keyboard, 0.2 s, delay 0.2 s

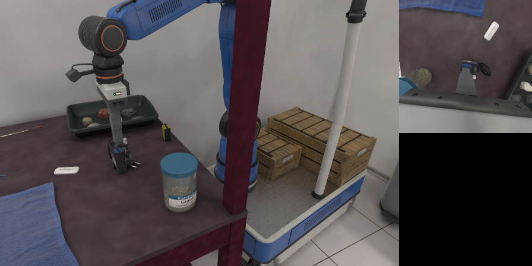R -223 408 701, 1 100 -1, -49 1 87, 0. Camera 528, 1 49 87, 100 -1 0

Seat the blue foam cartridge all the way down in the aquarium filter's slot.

> d10 r19 w5 z70
